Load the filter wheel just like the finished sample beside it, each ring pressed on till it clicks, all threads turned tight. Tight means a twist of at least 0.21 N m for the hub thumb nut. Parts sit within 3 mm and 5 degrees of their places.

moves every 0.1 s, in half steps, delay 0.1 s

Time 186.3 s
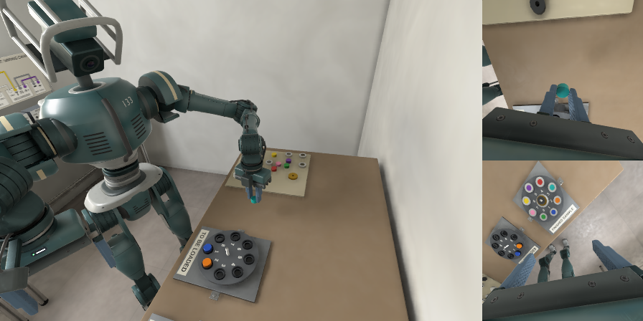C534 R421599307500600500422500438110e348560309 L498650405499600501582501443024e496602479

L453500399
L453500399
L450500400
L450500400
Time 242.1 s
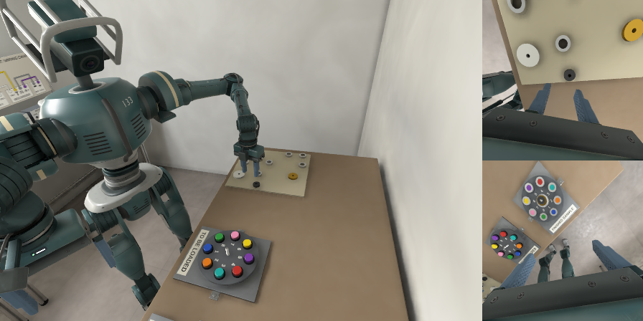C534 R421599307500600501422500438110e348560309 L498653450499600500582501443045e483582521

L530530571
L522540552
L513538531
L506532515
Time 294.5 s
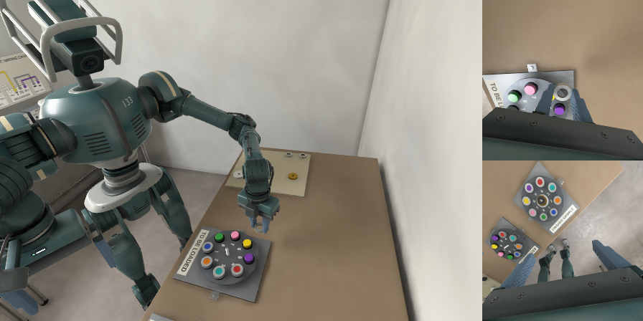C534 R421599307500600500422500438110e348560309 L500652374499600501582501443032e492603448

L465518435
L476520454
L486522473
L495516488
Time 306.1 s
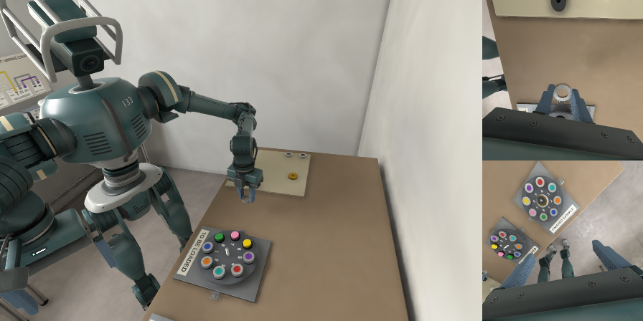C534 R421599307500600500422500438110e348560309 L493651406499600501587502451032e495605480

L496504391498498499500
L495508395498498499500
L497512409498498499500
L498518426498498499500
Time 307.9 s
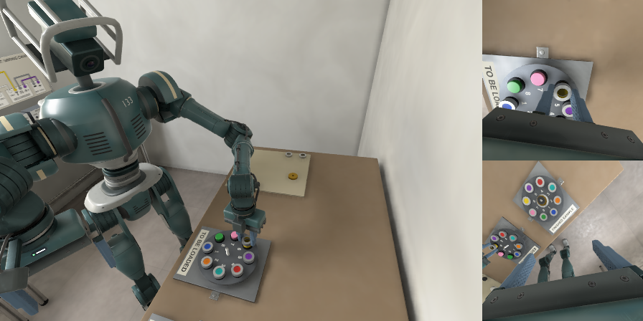C534 R421599307500600501422500438110e348560309 L491660371499600500589501454032e489609446

L500512500
L500508500
L500504500
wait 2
L500508500
L500512500
L500516500
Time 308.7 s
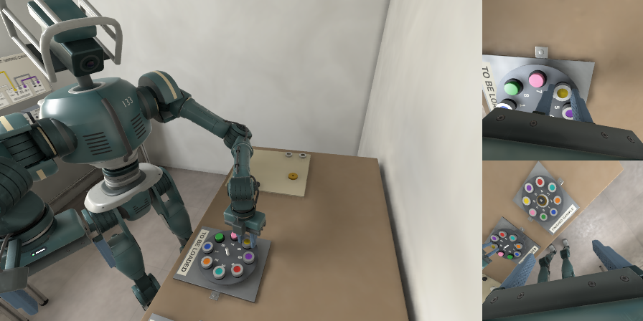C534 R421599307500600500422500438110e348560309 L491662371500600500589500453032e488610446

L500520500
hold
hold
L502510501
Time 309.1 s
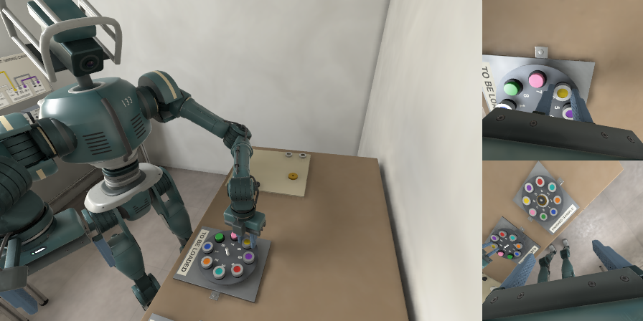C534 R421599308500600500422500438110e348560309 L491662371500600500588500453032e488610446

L502502501
L500498500
L500494500
hold
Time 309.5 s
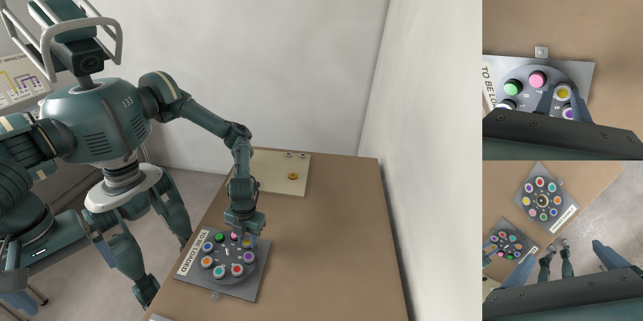C534 R421599307500600501422500438110e348560309 L491662371500600500588500453032e488610446

hold
L500494500500500500510
L500494500500500500508
hold
hold
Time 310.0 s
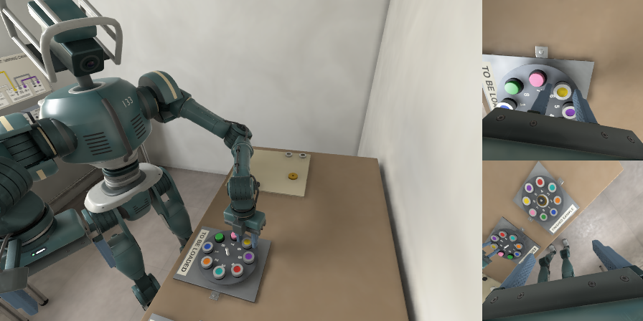C534 R421599307500600500422500438110e348560309 L491661371500600500588500453040e488609446

L500494500
L500482500
L505470512500500500505
L513466531
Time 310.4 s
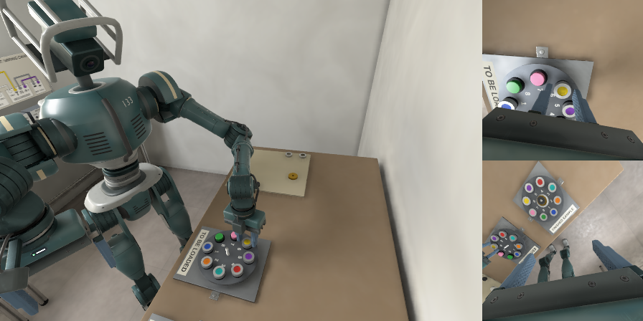C534 R421599307500600501422500438110e348560309 L491659371500600500588500453040e489608447

L524468556502502501500
L532476578
L538486596500504500500e525488593
L540494603e520486602
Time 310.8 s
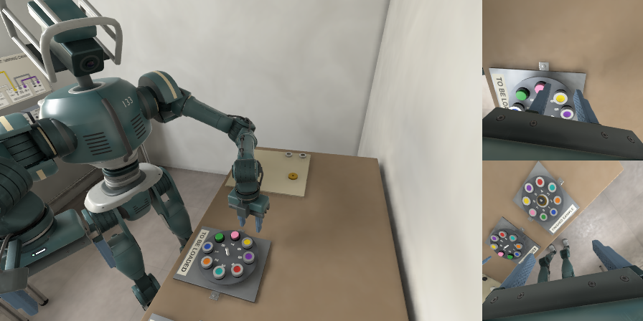C534 R421599307500600501422500438110e348560309 L497653384499600500588501453045e494606461

L543498605
L545500606502502501500
L543500605502504501500
L543500605
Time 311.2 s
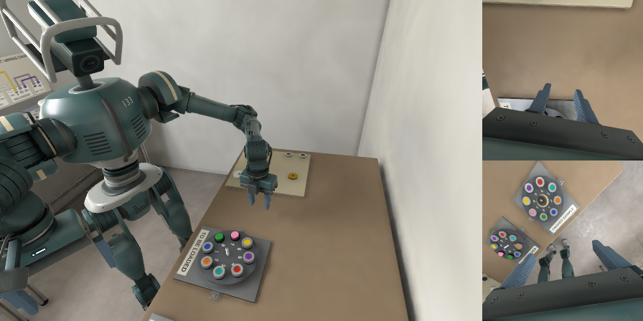C534 R421599307500600501422500438110e348560309 L505652404499600500587501451045e495604478

L542500607500502500500
L543500605500502500500
L543500605
L543502605502504501500
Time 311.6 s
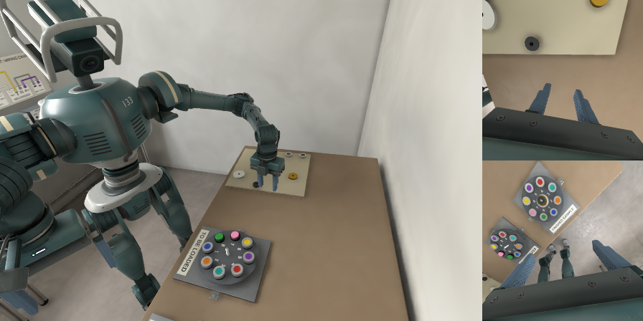C534 R421599307500600501422500438110e348560309 L513652426499600500586500449045e493598498

L545500606
L543500605501502498500
L543500605501502498500
L543500605
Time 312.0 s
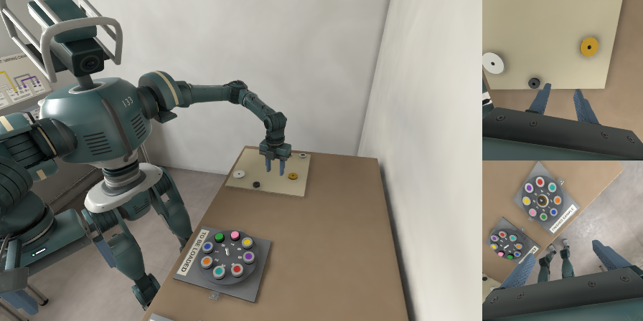C534 R421599307500600501422500438110e348560309 L522652448499600500585501448045e488589513

L543500605500502500500
L543502605500502500500
L545504606500504500500
L543506605
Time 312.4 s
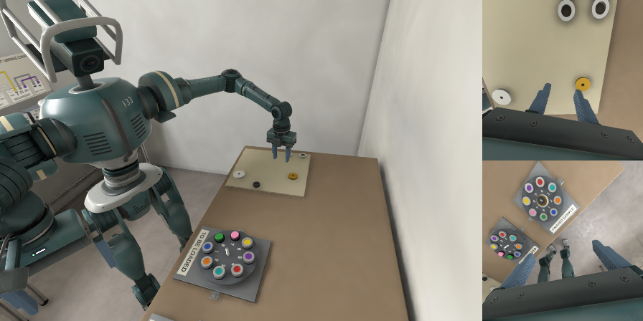C534 R421599307500600501422500438110e348560309 L531652470499600500584501446045e482580523

L541512601500502500500
L539520594500502500500
L533532579
L524540559501502498500
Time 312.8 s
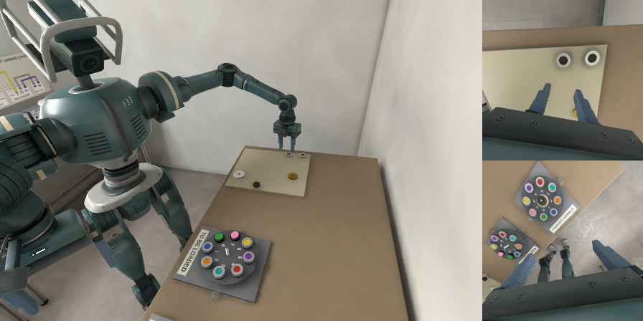C534 R421599307500600501422500438110e348560309 L540654491499600500583501444045e479575526

L515540535
L506534518
L503522505500502500500
L500510500
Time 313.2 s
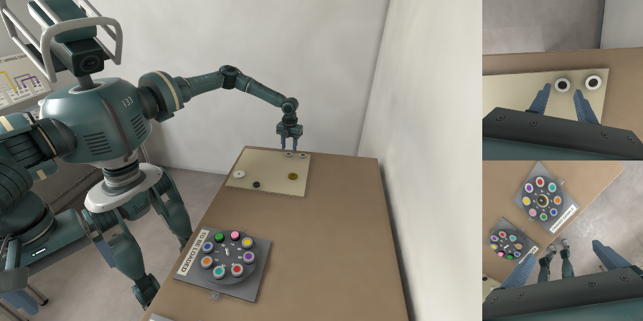C534 R421599307500600501422500438110e348560309 L544663500499600501583501444045e480578525

hold
hold
hold
hold
L500510500
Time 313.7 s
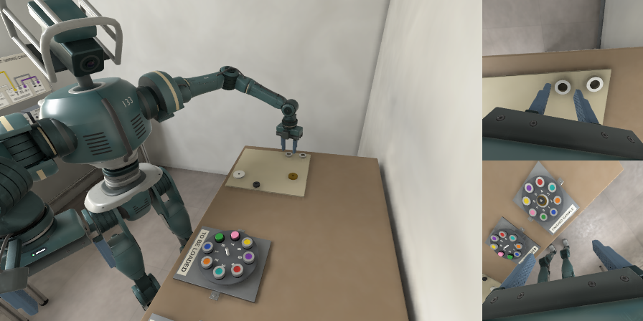C534 R421599307500600501422500438110e348560309 L544663500499600500582501443045e480578525

L500518500
L500524500
L500522500
L500516500
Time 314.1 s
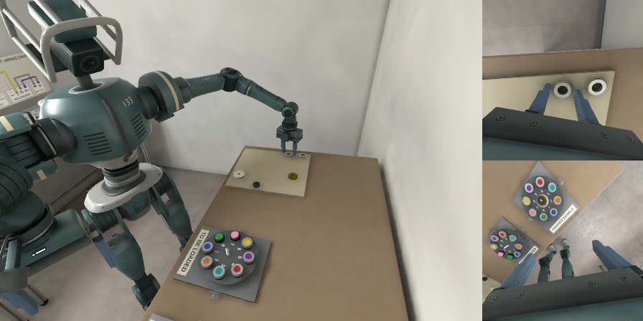C534 R421599307500600501422500438110e348560309 L544667500499600500582501443045e480580525

L500510500
hold
hold
hold
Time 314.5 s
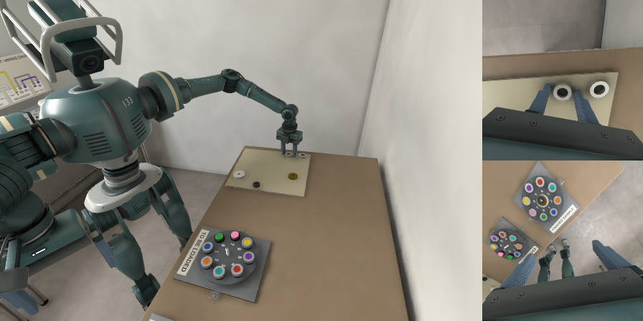C534 R421599307500600501422500438110e348560309 L544669500499600500582501443045e481581524

hold
hold
L500500500500500500477
hold
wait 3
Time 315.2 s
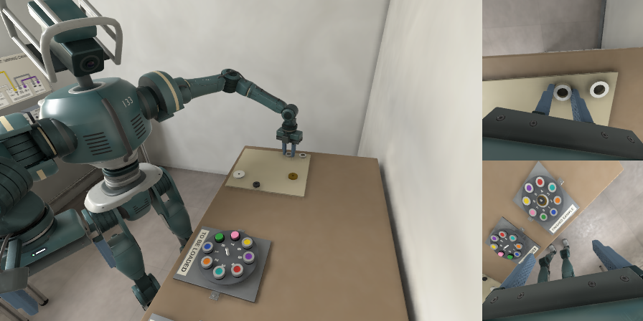C534 R421599307500600501422500438110e348560309 L544669500499600500582501443032e481581524

hold
L500494500
L500482500
L498464496
L493448489500502500500
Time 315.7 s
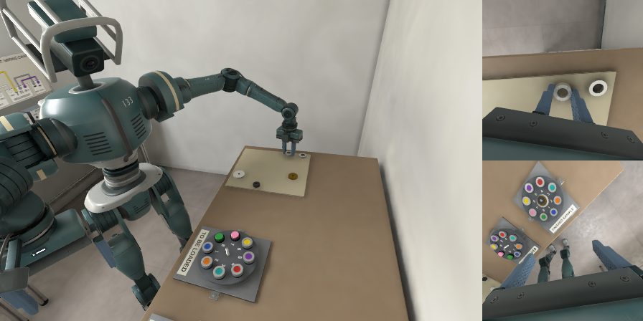C534 R421599307500600501422500438110e348560309 L543665500499600500582501443032e480579525

L484440472500506500500
L472442446500508500500
L460454423500508500500
L454468408500508500500
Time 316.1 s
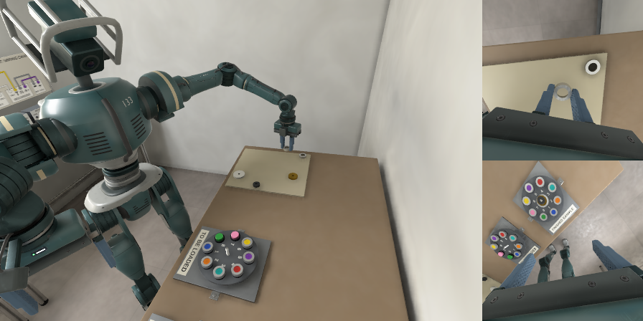C534 R421599307500600500422500438110e348560309 L539655492500600501580500440032e478574527

L451482403500508503500
L448492400500508503500
L448498400499506502500
L449500398498506499500
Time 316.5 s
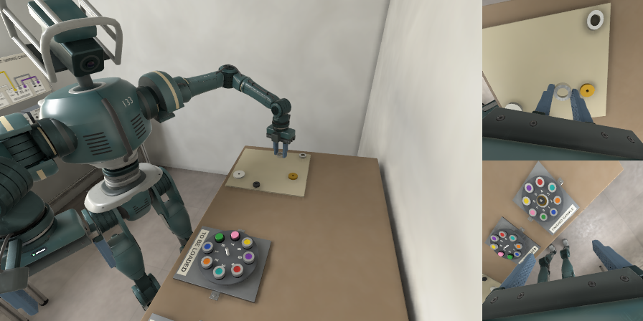C534 R421599307500600500422500438110e348560309 L529651472499600501576501435032e480576525

L448500400500508500500e526538465
L446500399500508500500
L449500398500508500500
L448502400499508502500
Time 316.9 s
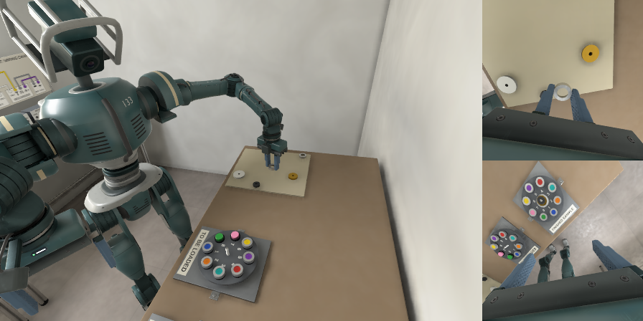C534 R421599307500600500422500438110e348560309 L518651451500600501573501432032e485584518

L450500400499508502500
L449500401500508500500
L448500400500508500500
L448500400500508500500
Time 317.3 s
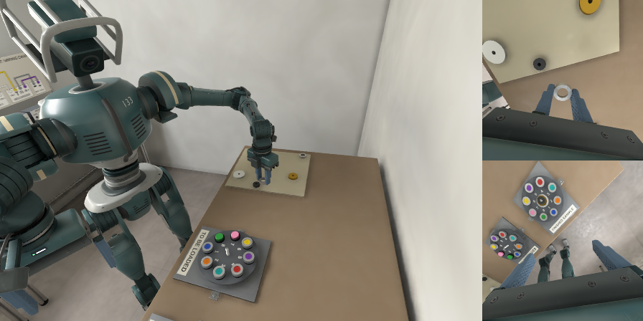C534 R421599307500600500422500438110e348560309 L507651430499600501569501427032e491595505

L449500398500506500500
L449500398500506500500
L447500397498508499500
L448502400498508499500
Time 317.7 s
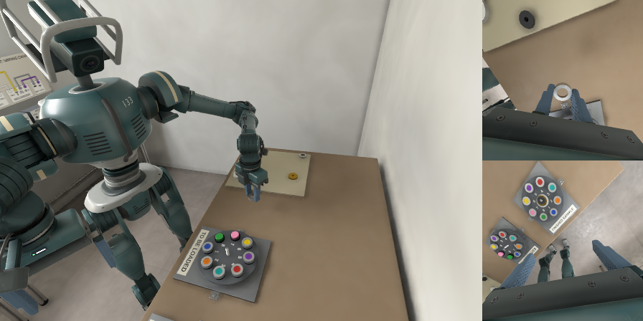C534 R421599307500600500422500438110e348560309 L497651408499600501565501424032e494604485

L451504403500508500500e496514401
L452508407499508502500e492508406
L458512416497506500500
L465518435498506499500
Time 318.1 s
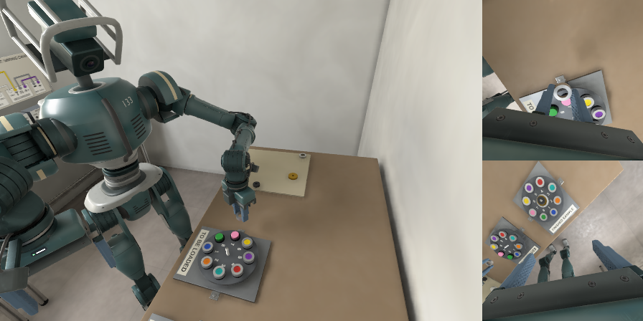C534 R421599307500600500422500438110e348560309 L486653388499600501561501420032e494607464

L476520454500506500500
L486522473
L495516488
hold
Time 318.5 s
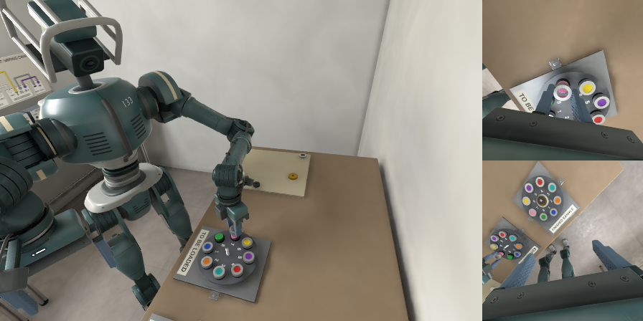C534 R421599307500600501422500438110e348560309 L482657380499600501558501419032e491609454

L500502500
hold
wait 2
L500504500
L500510500
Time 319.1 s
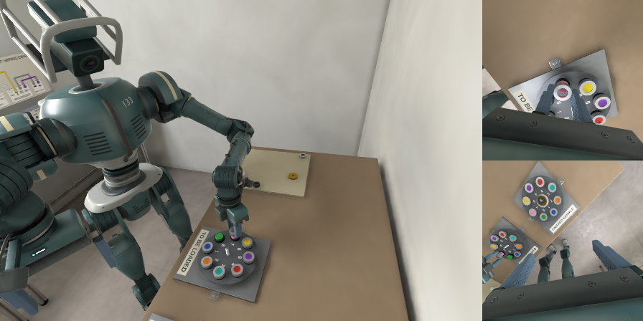C534 R421599307500600501422500438110e348560309 L482657379499600500558501419032e490610453

L500512500
L500512500
L500512500
L500512500
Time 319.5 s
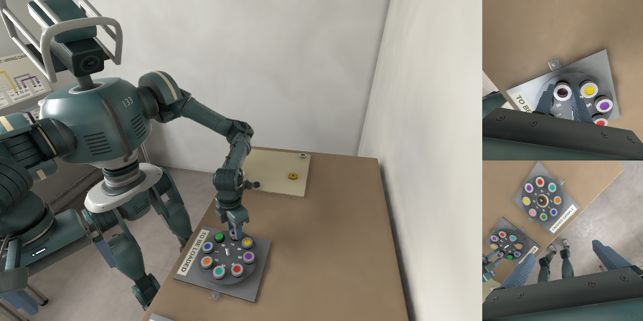C534 R421599307500600501422500438110e348560309 L482660379499600501558501419032e490611454

L500510500
L500508500
hold
hold
L500508500
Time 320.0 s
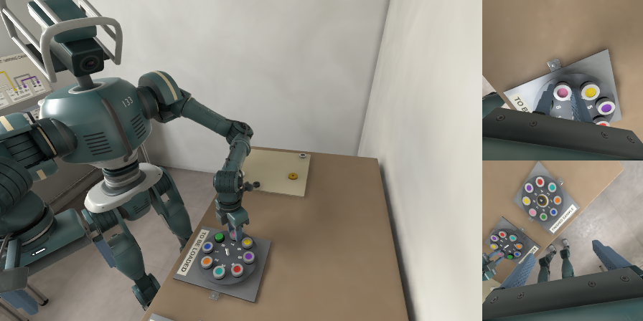C534 R421599307500600500422500438110e348560309 L482661379500600500558501419032e490611454

L500512500
L500518500
L502520501
L502522501
L500518500
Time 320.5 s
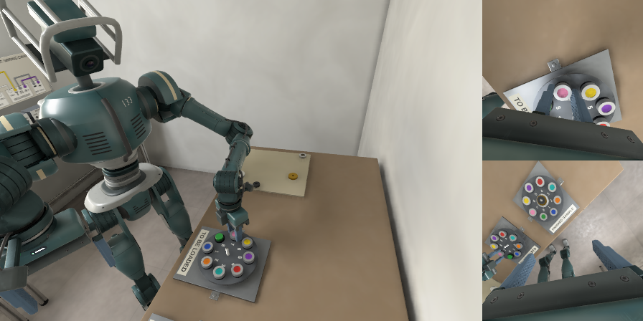C534 R421599308500600500422500438110e348560309 L482662379500600500558500419032e490612454

L500512500
L500504500
L500498500500500500500
L500496500
L500494500
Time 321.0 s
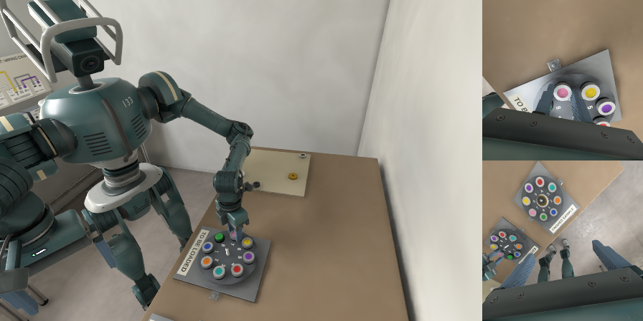C534 R421599307500600501422500438110e348560309 L482662379500600500558500419032e490612454

hold
hold
L501494498500500500510
L500494500500500500508
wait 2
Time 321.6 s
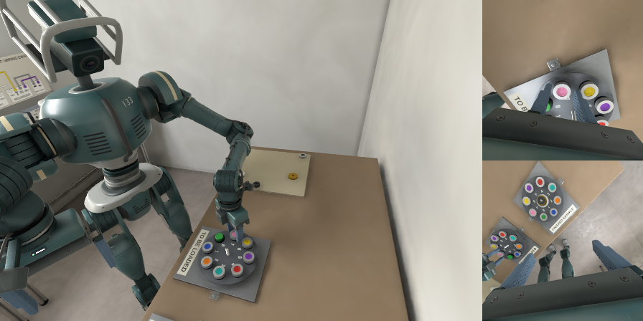C534 R421599307500600500422500438110e348560309 L482661379500600500558500419041e490611454

L502496501
L500482500
L507470511500500500505
L518464528500496500500
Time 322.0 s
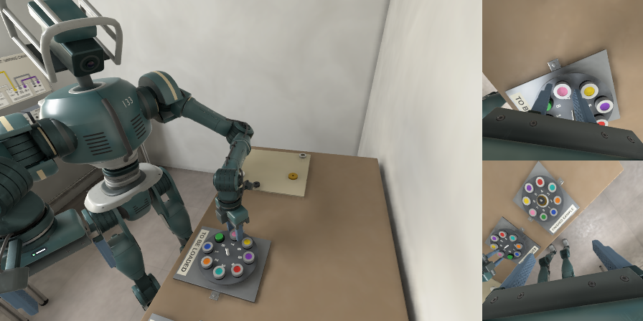C534 R421599307500600501422500438110e348560309 L482659380500600500558500419040e490611454

L535470552500494500500
L548478571500494500500
L557488585502494501500
L562492592502492501500
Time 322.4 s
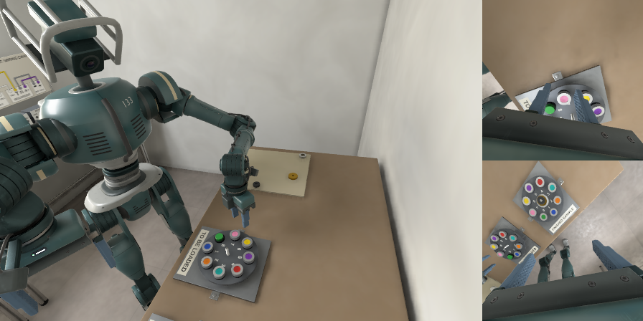C534 R421599307500600501422500438110e348560309 L488653389500600500561500420045e493608463

L562496595500492500500
L562500595500492500500
L565500595500492500500
L565500595502492501500
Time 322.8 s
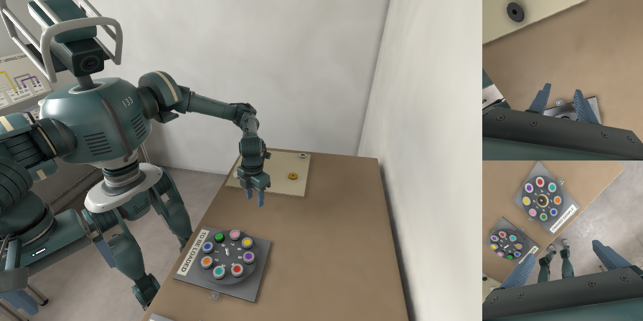C534 R421599307500600501422500438110e348560309 L501652409500600500565500424045e495604483

L563500596502492501500
L562500595501494498500
L565500595501494498500
L565500595500492500500
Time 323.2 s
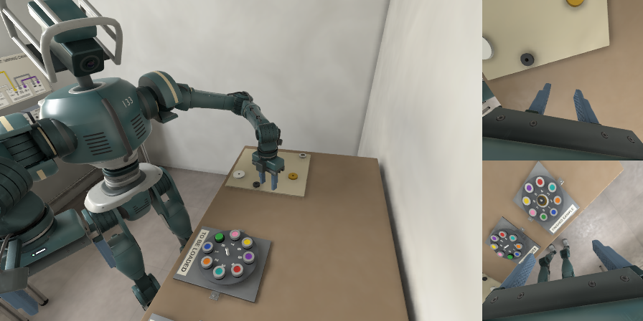C534 R421599307500600501422500438110e348560309 L514652429499600501569501428045e492597500

L563502593500492500500
L563500593500492500500
L563500596500492500500
L563500596500492500500
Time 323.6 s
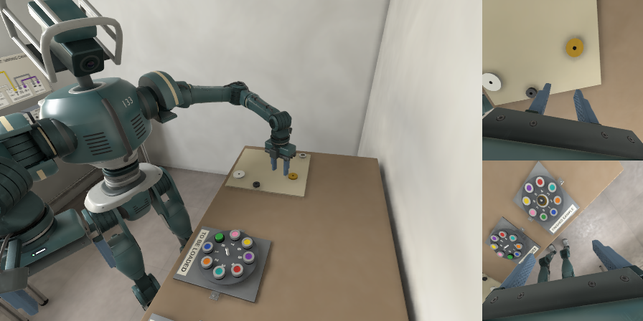C534 R421599307500600501422500438110e348560309 L528652448499600500573501431045e488590512

L563500596501492498500
L563500593501492498500
L565502595500492500500
L565506595500494500500
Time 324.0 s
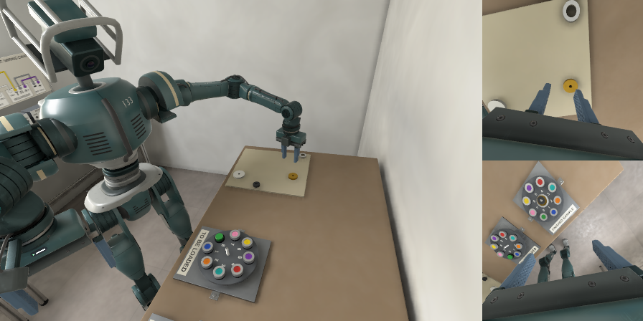C534 R421599307500600501422500438110e348560309 L541652468499600501577501436045e486586517

L561512589500494500500
L558522584501492498500e509504486
L548532571501492498500e511512480
L537540553501494498500
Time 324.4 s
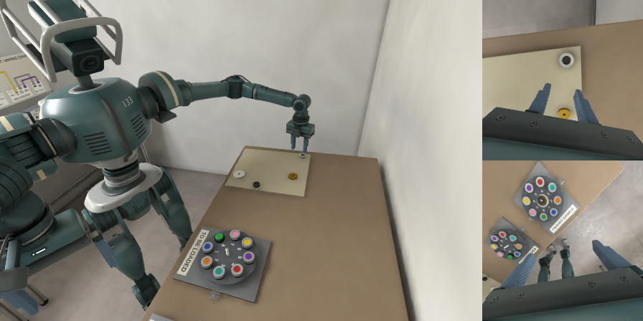C534 R421599307500600501422500438110e348560309 L555655490499600500580501440045e487587515

L523540532500496500500
L511534515501496498500
L505522504
hold
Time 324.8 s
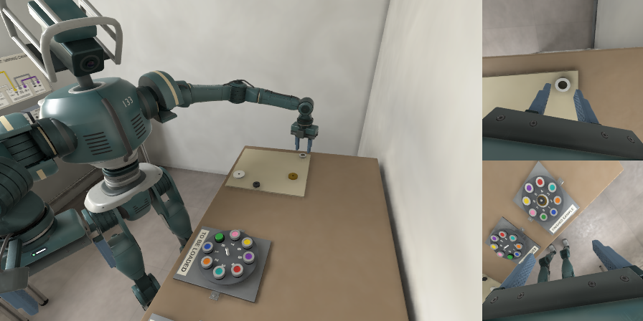C534 R421599307500600501422500438110e348560309 L559662496499600500582501443045e488590512

L500502500500500500500
hold
L500500500
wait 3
L500510500
